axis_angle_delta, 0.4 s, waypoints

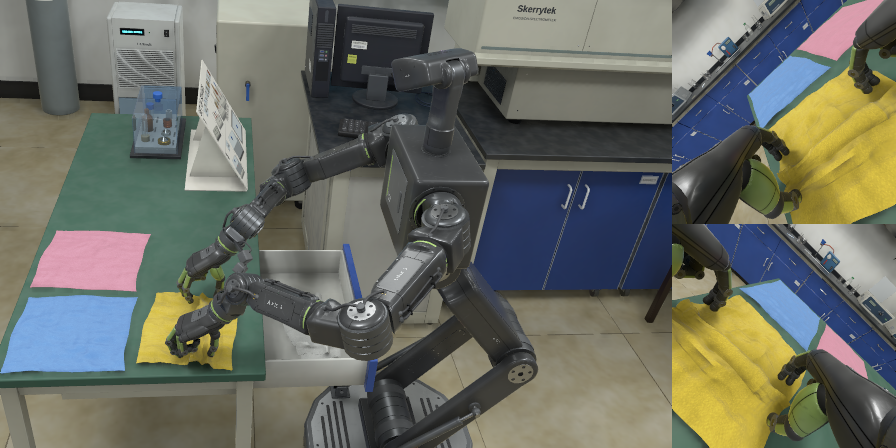R 550 44 829, 0 0 -100, 99 13 0, 47, tips 15 16 125, 24 78 126, 6 78 125, -10 40 66, -21 39 59. L 561 236 830, 0 0 -100, -99 12 0, 50, tips 15 -15 124, 23 -80 125, 7 -79 125, -10 -40 66, -22 -39 60. Base. Camera 494 1369 1918, -16 -82 -55, -99 13 9

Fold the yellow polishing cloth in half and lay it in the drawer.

right position: -0.3 0.1 -0.9; rotation: -0.36 0.93 -0.06 0.1; gripper: 4.8; thumb: 0.0 0.0 0.0; index: 0.0 0.0 0.0; middle: 0.0 0.0 0.0; ring: 0.0 -0.1 -0.1; little: 0.0 0.0 0.0
left position: -0.5 0.0 -1.0; rotation: -0.03 0.99 -0.13 0.2; gripper: 5.0; thumb: 0.0 0.0 0.1; index: 0.0 0.1 0.0; middle: 0.0 0.1 0.0; ring: 0.0 0.0 0.0; little: 0.0 0.0 0.0
base: 0.0 0.0 0.0
